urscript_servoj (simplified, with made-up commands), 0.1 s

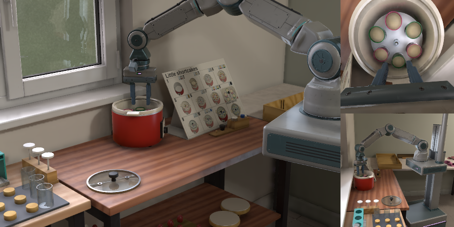R joints 13 62 33 67 -34 60 -94, 710 44 812, 0 0 -100, 90 44 0, 42. Torso joints 483. Base. Camera -368 1485 1343, 53 -79 -31, -83 -55 -1
servoj([0.2260, 1.0882, 0.5840, 1.1621, -0.5998, 1.0556, -1.6346])
rq_move(158)
set_torso([0.483])
set_base([0.000, 0.000, 0.0000])

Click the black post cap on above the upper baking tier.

servoj([0.2471, 0.9841, 0.5755, 1.2977, -0.5634, 1.0211, -1.4813])
rq_move(169)
set_base([0.000, 0.000, 0.0004])
